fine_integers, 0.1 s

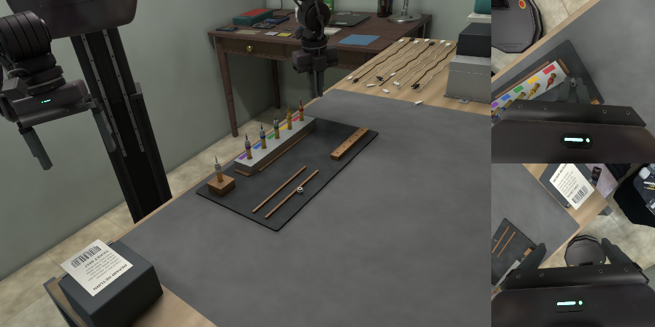R 460 -52 220, 16 7 -99, -16 -98 -10, 110. L 220 541 101, -1 0 -100, 11 99 0, 12. Base. Camera 1133 91 539, -82 20 -54, 31 94 -13
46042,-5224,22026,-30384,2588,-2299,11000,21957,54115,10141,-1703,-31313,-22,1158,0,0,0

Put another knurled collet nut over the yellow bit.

46026,-5264,22019,-30382,2589,-2294,11000,22681,52396,12259,265,-31353,-1,1,-7,-2,3
